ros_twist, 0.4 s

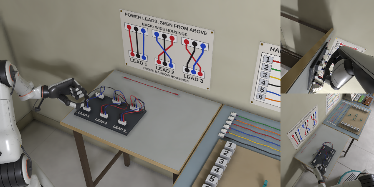R 529 267 842, 36 -88 -31, 92 38 0, 0, tips 25 56 155, 27 75 158, 9 64 89, -14 61 79, -31 59 72. Base. Camera -66 -1007 2030, 45 62 -64, 78 -62 -6

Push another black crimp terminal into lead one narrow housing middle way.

twist: {linear: {x: 0.002, y: 0.000, z: -0.006}, angular: {x: 0.02, y: -0.04, z: -0.01}}
gripper: {position: 0.000}
thumb: {thumb_x: 0.000, thumb_y: 0.000, thumb_z: 0.000}
index: {index_x: 0.000, index_y: 0.000, index_z: 0.000}
middle: {middle_x: 0.000, middle_y: 0.000, middle_z: 0.000}
ring: {ring_x: 0.000, ring_y: 0.000, ring_z: 0.000}
little: {little_x: 0.000, little_y: 0.000, little_z: 0.000}
cmd_vel: {linear: {x: 0.000, y: 0.000}, angular: {z: 0.000}}
